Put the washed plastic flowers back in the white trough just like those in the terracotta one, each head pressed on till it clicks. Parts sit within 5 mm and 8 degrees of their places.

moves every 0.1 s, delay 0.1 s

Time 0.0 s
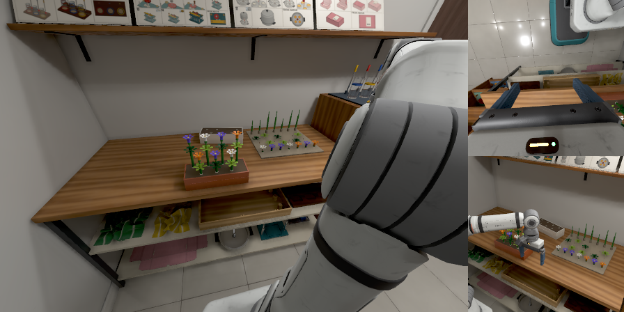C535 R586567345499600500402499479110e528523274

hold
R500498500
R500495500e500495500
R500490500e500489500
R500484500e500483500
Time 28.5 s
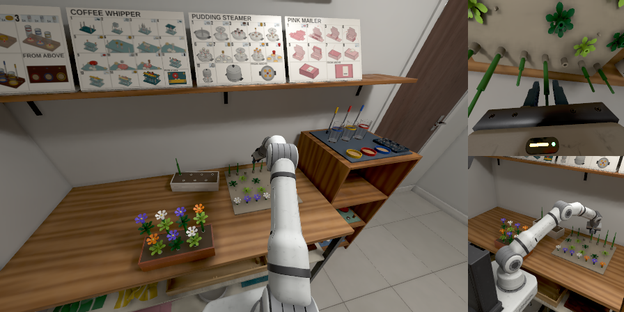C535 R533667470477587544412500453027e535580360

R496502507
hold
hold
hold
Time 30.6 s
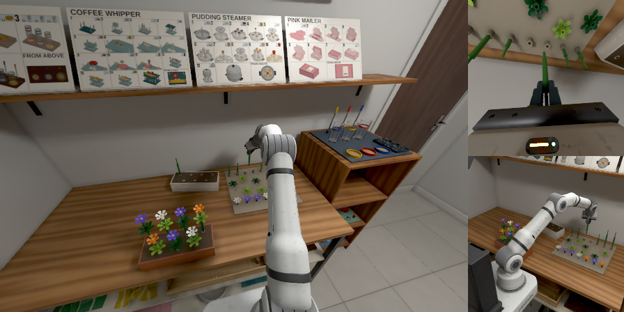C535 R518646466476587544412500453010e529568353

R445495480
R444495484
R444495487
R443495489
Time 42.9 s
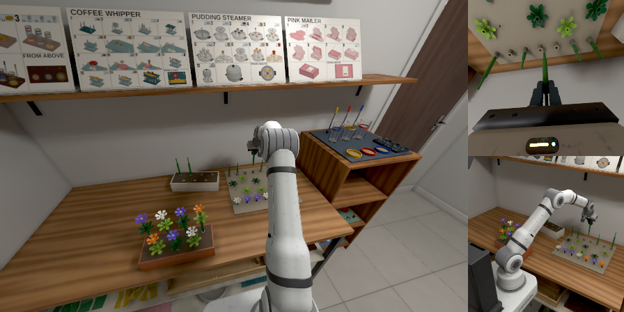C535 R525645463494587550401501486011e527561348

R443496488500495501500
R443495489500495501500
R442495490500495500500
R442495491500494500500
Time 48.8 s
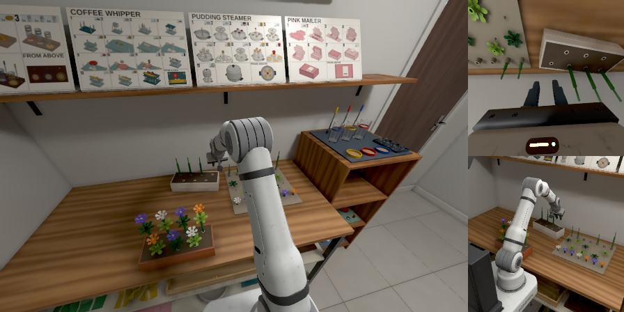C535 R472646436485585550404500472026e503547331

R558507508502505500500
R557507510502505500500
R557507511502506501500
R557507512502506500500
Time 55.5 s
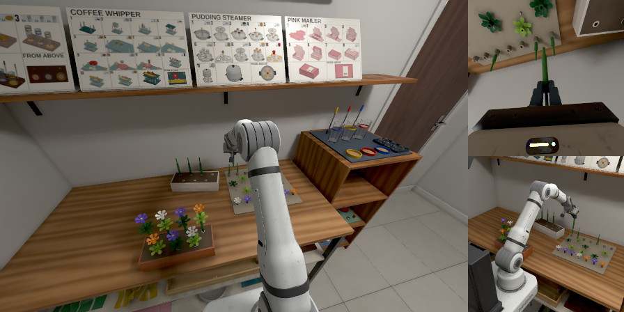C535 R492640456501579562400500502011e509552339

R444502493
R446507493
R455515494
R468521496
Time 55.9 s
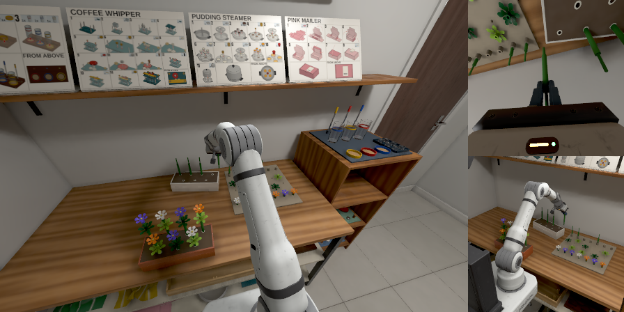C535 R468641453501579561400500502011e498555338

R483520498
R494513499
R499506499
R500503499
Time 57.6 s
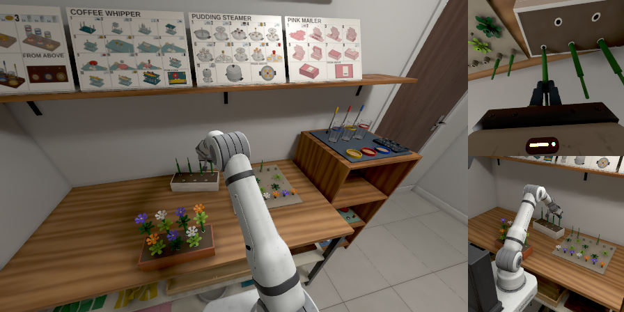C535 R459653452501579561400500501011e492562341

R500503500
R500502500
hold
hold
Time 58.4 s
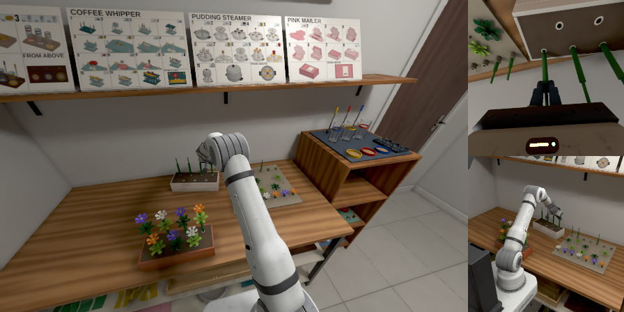C535 R459656452501579561400500501011e491563342

R500510500
R500506500500500501515
hold
hold
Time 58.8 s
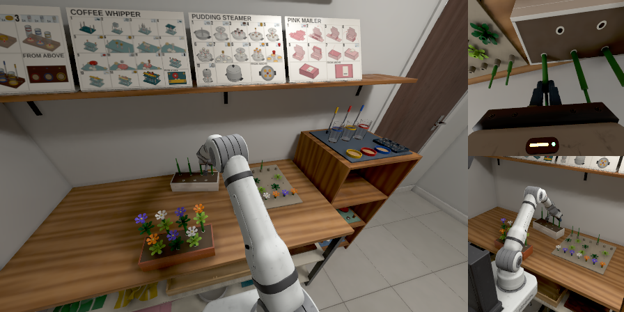C535 R459660452501579561400500501015e491565344

R500500500
hold
hold
hold
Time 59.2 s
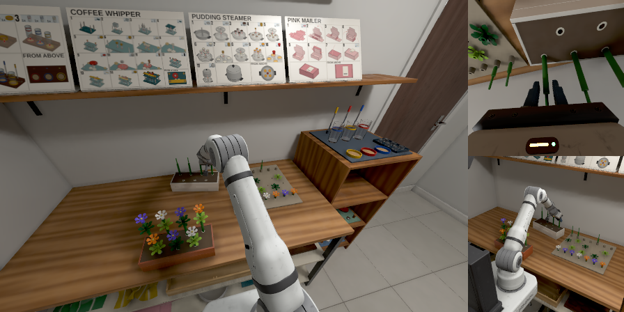C535 R459660452500579561400499501026e491565344

hold
R500493498
R500484495
R500470490
R500460486499499500500
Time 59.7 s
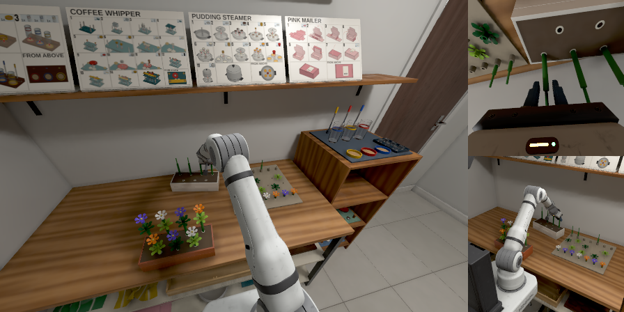C535 R459657451500579561400499501026e491563342

R501452483499496499500
R501449481499495499500
R503449478498494500500
R504451476498493500500
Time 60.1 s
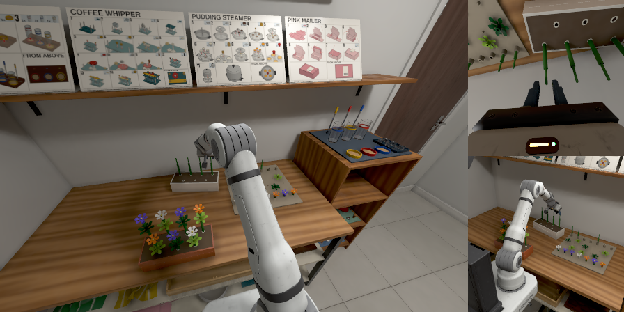C535 R460641446499579561400500498026e495551333

R508458473498492500500
R512467471498492500500
R517484470498492500500
R523501471498492499500
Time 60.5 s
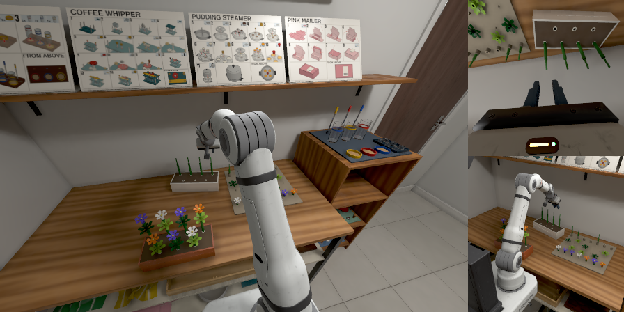C535 R462621434492581558401500486026e502540320

R531518478498492499500
R536528487497491499500
R538534501497490499500
R536536514497490499500
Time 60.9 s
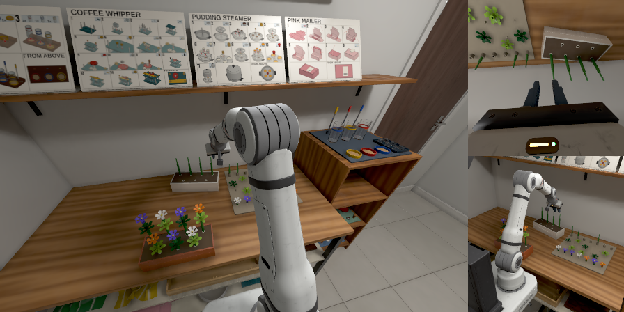C535 R472624425486582555403500476026e509535314

R532536525498490499500
R528534531498490499500
R524534534498490499500
R520535535498490499500
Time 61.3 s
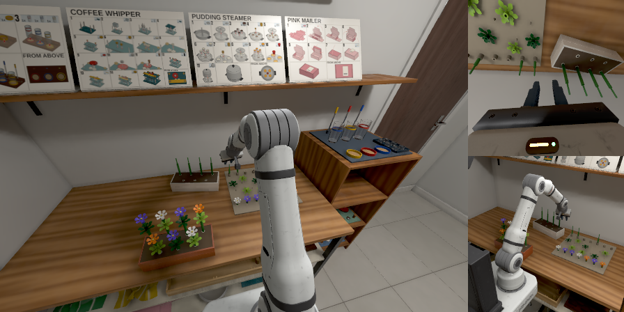C535 R488641433479584549408500461026e514541326

R514539533499491499500
R508543531499492499500
R501547527499493499500
R497547524499494499500
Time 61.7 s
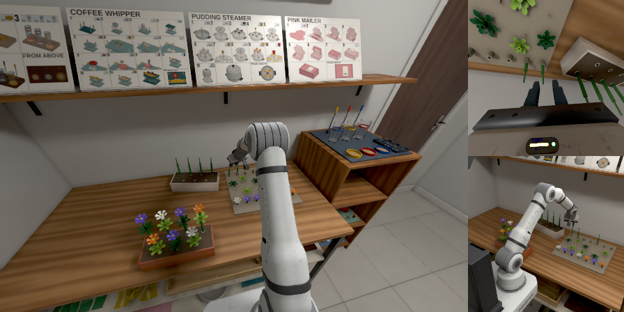C535 R494657447473586544414499449026e517556343

R494543519500496499500
R493535515500497499500
R494524509
R497514505
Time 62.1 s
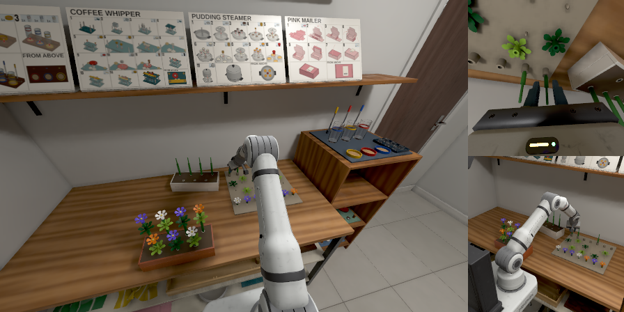C535 R492675456472587540418500443026e516572355

R498506503
R499502501
hold
R500500500
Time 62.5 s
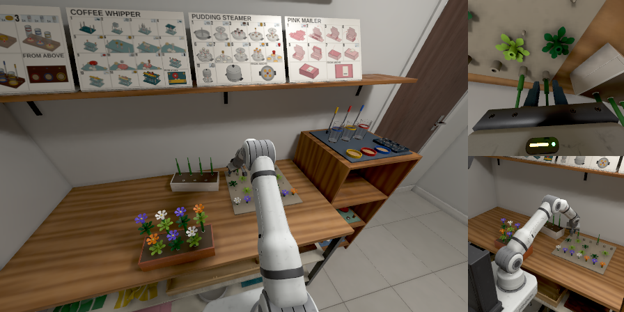C535 R491679457472587540418500442026e515575357

hold
hold
R499501501
R497503504
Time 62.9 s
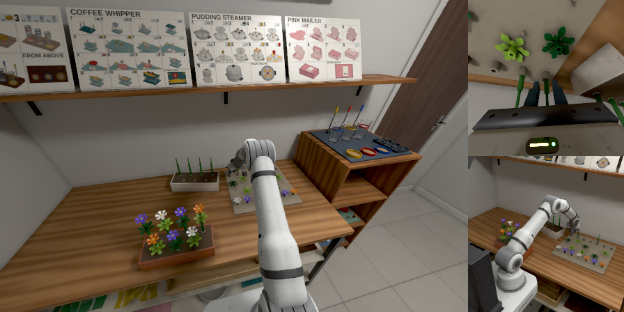C535 R491679457472587540418500443026e515575357

R494506509
R492507512501500500500
R492506512
R492504510
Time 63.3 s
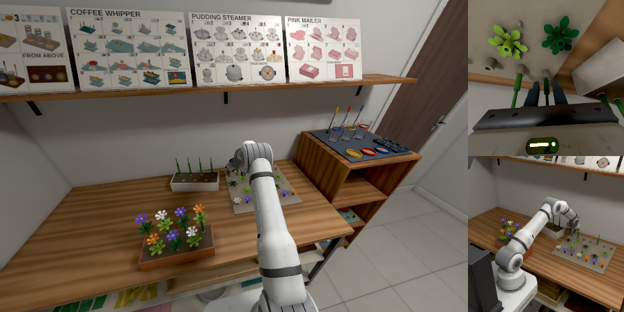C535 R489682461472587541418500442026e514579359

R494502508
R496501505
hold
hold
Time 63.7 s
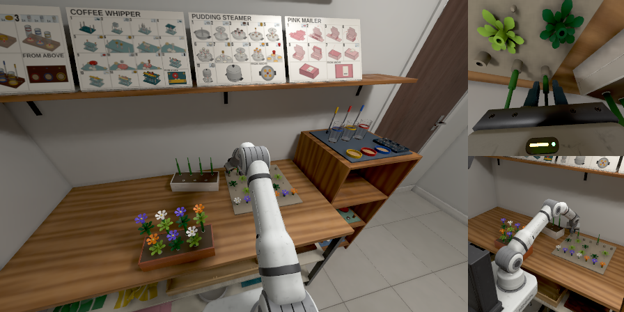C535 R487683464472587541418500443026e513584361

R501500500500500500474
hold
hold
hold
hold
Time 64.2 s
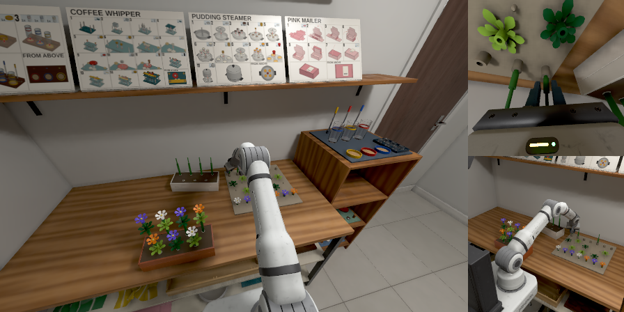C535 R487683464472587541418500443017e513584361

hold
hold
hold
R500493500
R500484499
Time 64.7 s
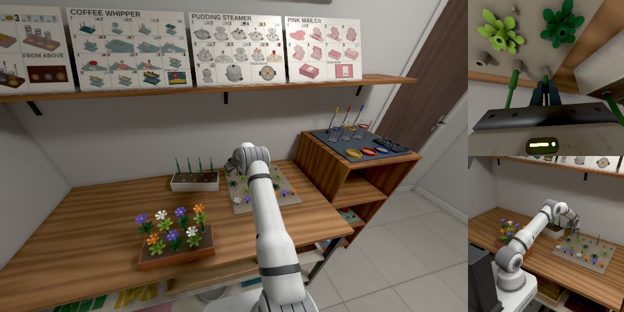C535 R487683464472587541418500443011e513584361

R500469498
R499460496
R496459487
R492466476
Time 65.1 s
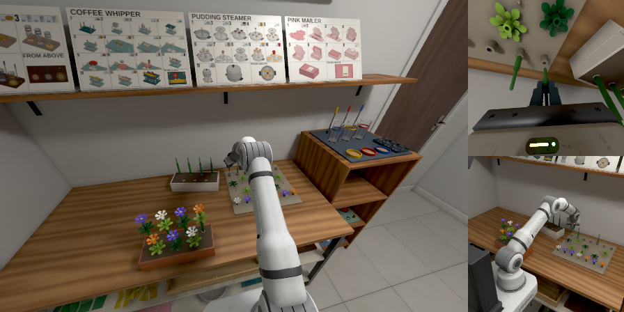C535 R486670463472587541418501443011e513577358

R487477463
R482487456
R473493456
R465494461
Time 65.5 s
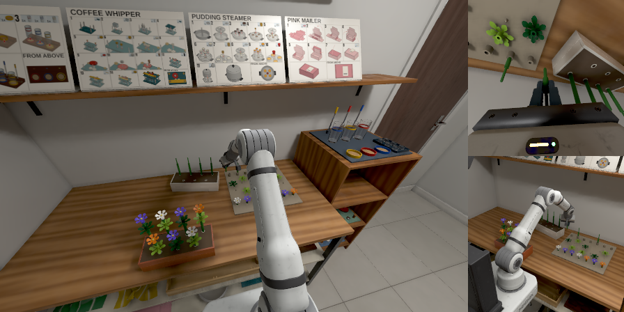C535 R480661448472586542418501443011e511562347

R457494469
R452494477
R448494485
R447493491
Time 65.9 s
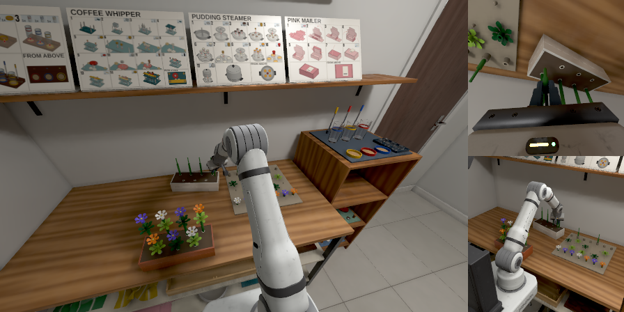C535 R462659436472587541418501443011e503555339

R446493496500499501500
R446493499
R446495502
R446496503
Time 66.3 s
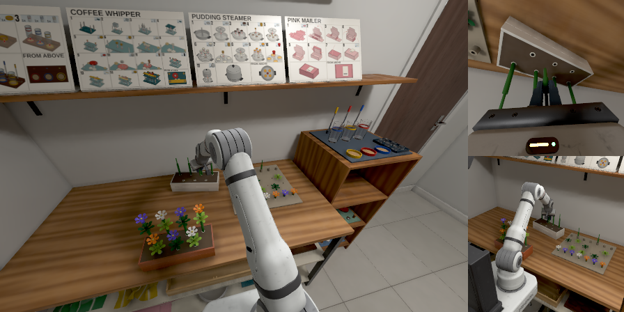C535 R439656434471587541419500442011e492557338

R448501504
R451506504
R461516504
R474522502
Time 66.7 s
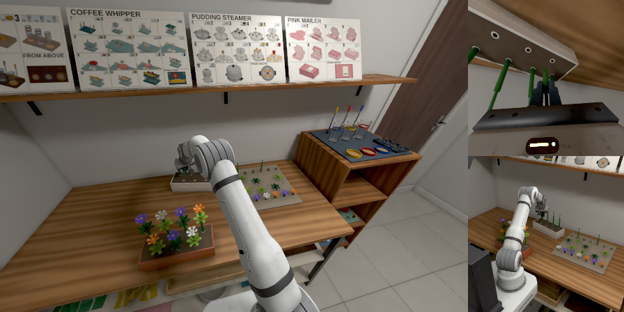C535 R418657436471587541419500442011e481567340

R488519501
R496511500
R499505500
R500504500
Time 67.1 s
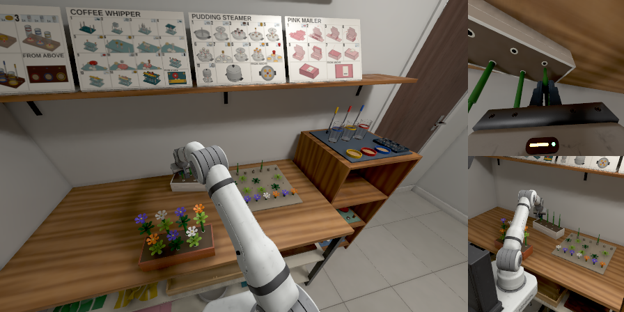C535 R413664437471587541419500442011e476574342

R500503500
hold
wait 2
R501500500
R501502500
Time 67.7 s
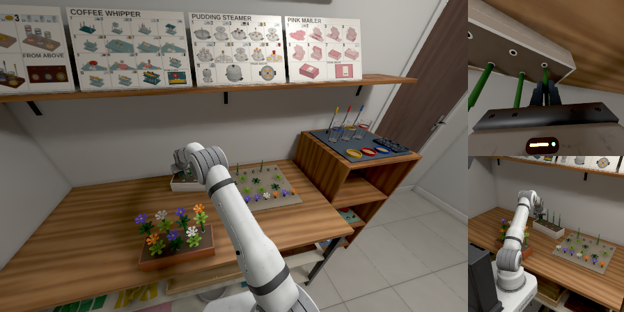C535 R413665437471587541419500442011e476574342

R501503500
R501504500
R501504500
R500505500
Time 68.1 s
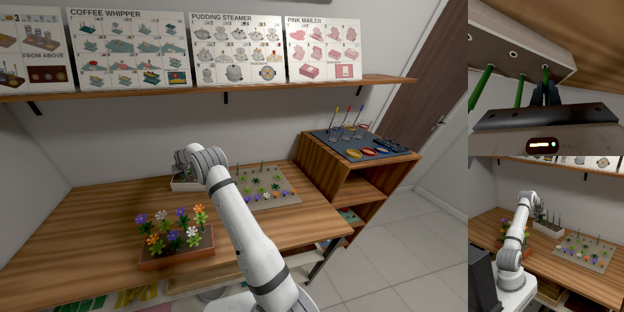C535 R414667437471587541419500442011e476575343

R500504500
R500504500
R500504499
R500504499
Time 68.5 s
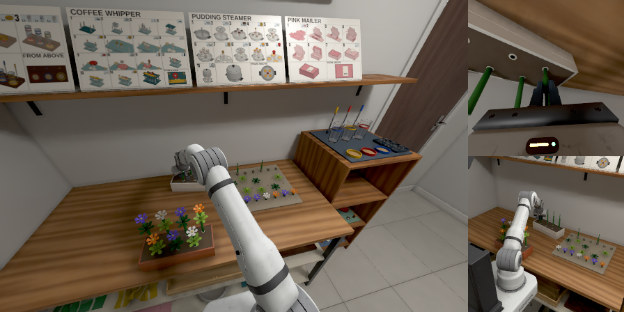C535 R414669437471587541419500442011e476576343

R500503500499500500500
hold
hold
hold
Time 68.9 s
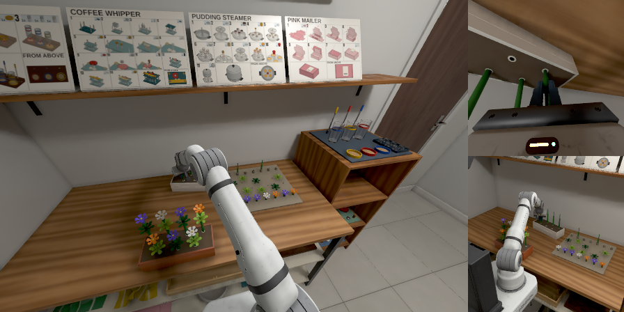C535 R414670437471587540419499442011e476576343

R500503499
R500506500
R500510500
R500511500
R500510499
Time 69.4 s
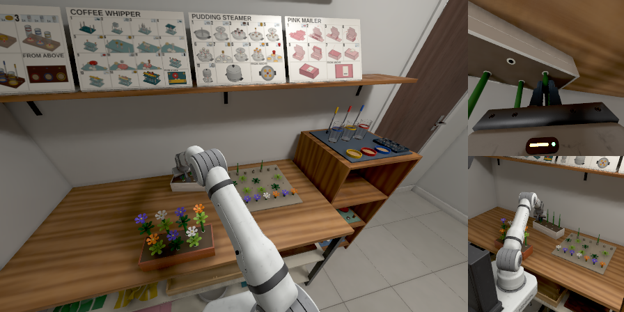C535 R414672437471587540419500442011e475578344

R500507500500500500515
hold
hold
hold
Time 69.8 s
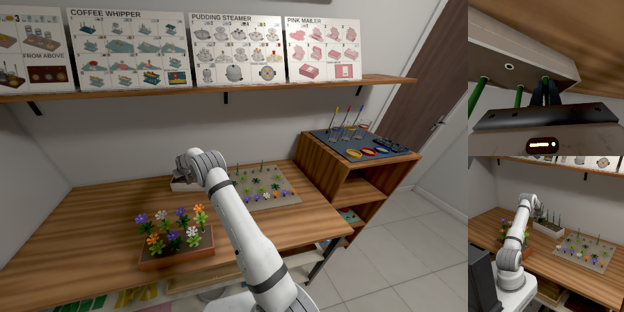C535 R414675437471587540419500442015e475579345

hold
hold
hold
hold
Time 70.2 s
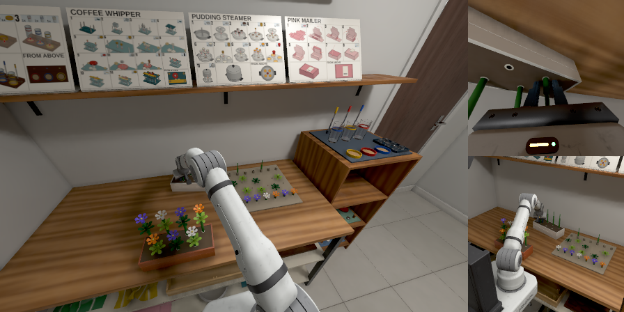C535 R414675437471587540419500442026e475579345

hold
R504496495
R509492489
R517485479
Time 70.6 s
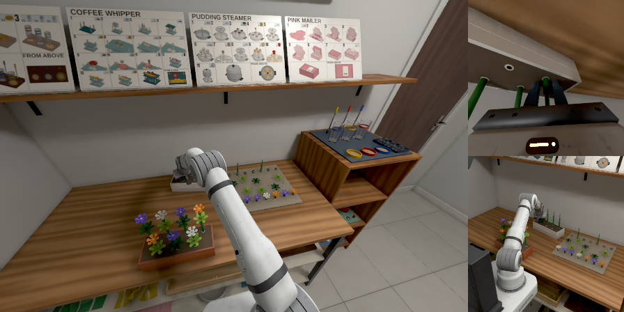C535 R414675436471587540419500442026e475578344

R526482473
R537484473500501500500
R546490479
R552498488500501500500
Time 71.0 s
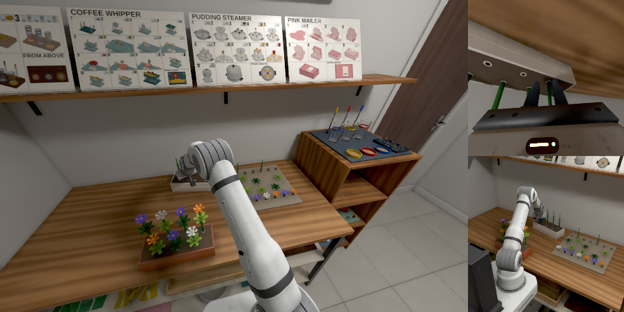C535 R424669427471587541418500442026e481564338

R554503496500502500500
R555505504
R554504509499501499500
R554504513499502499500
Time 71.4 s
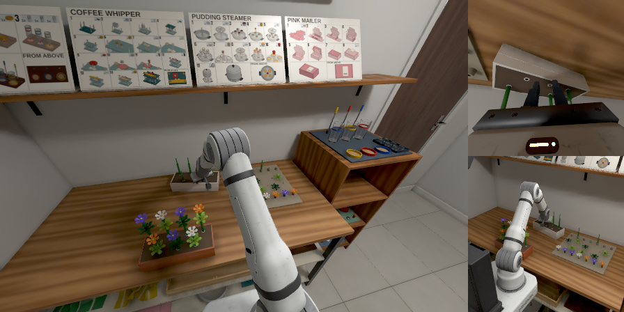C535 R446669424472586542417500444026e492556337

R553505515
R552505518500502500500
R552505520
R551505521500502500500
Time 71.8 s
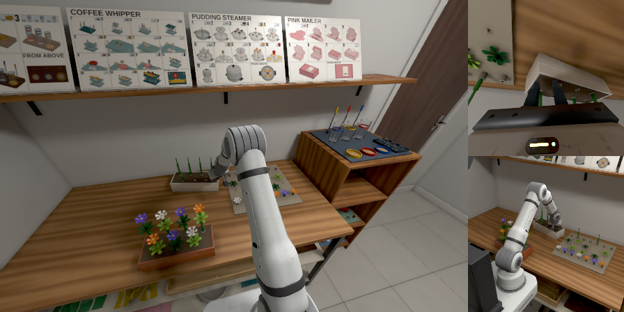C535 R469671430473587541416499446026e503556341

R551504521
R550504523500502499500
R549505525
R545507529
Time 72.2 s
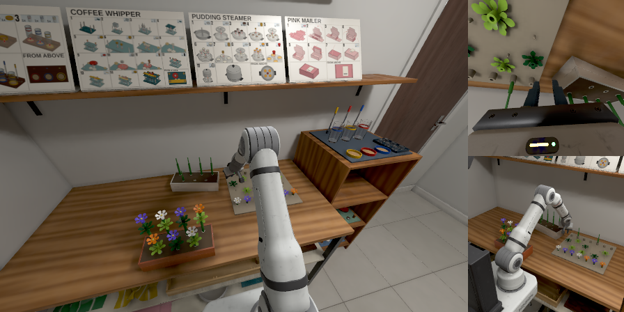C535 R490673439474587542415499448026e514559346

R540509532500501500500
R527510533
R513511531
R502509523
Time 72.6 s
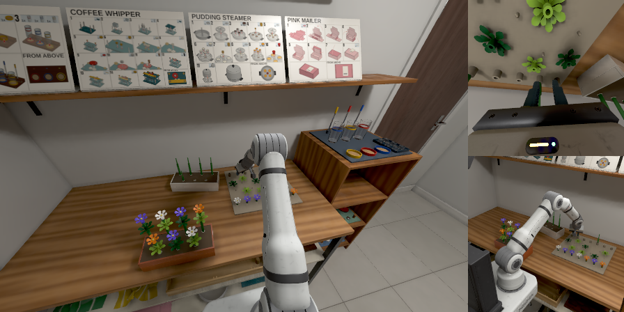C535 R506676452474587542414499449026e522569353

R497505513
R496501506501501500500
R498500503
hold
